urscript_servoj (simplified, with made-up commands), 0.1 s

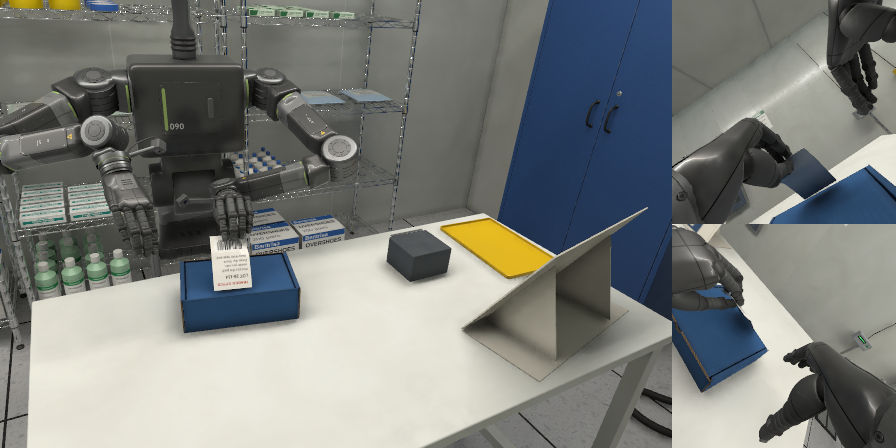R joints 64 52 -62 125 46 -78 47, 458 -166 166, 12 -3 -99, 94 32 10, 96, tips 15 -12 123, 21 101 126, 4 106 126, -13 107 122, -28 101 104. L joints 69 23 -107 115 -38 -94 103, 490 2 167, 88 -9 -47, -47 6 -88, 0, tips 16 -41 124, 22 -52 125, 4 -52 125, -12 -49 120, -28 -49 110. Torso joints 348. Base. Camera 1394 -168 658, -81 37 -45, 39 92 6
right: servoj([1.1121, 0.9065, -1.0790, 2.1782, 0.8032, -1.3593, 0.8214])
right: rq_move(0)
right: set_thumb([0.015, -0.012, 0.123])
right: set_index([0.021, 0.101, 0.126])
right: set_middle([0.004, 0.106, 0.126])
right: set_ring([-0.013, 0.107, 0.122])
right: set_little([-0.028, 0.101, 0.104])
left: servoj([1.1983, 0.4007, -1.8742, 2.0019, -0.6666, -1.6457, 1.7947])
left: rq_move(255)
left: set_thumb([0.016, -0.041, 0.124])
left: set_index([0.022, -0.052, 0.125])
left: set_middle([0.004, -0.052, 0.125])
left: set_ring([-0.012, -0.049, 0.120])
left: set_little([-0.028, -0.049, 0.110])
set_torso([0.348])
set_base([0.000, 0.000, 0.0000])

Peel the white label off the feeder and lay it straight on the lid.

right: servoj([1.1862, 0.7975, -1.1160, 1.9850, 1.0151, -1.2945, 0.4914])
right: set_thumb([0.015, -0.012, 0.124])
right: set_index([0.021, 0.105, 0.124])
right: set_middle([0.004, 0.106, 0.125])
right: set_little([-0.028, 0.104, 0.103])
left: servoj([1.1719, 0.3924, -1.9081, 1.9847, -0.7018, -1.6649, 1.8210])
left: set_thumb([0.015, -0.051, 0.120])
left: set_index([0.020, -0.045, 0.122])
left: set_middle([0.004, -0.048, 0.123])
left: set_little([-0.028, -0.050, 0.110])
set_base([0.000, 0.000, -0.0002])
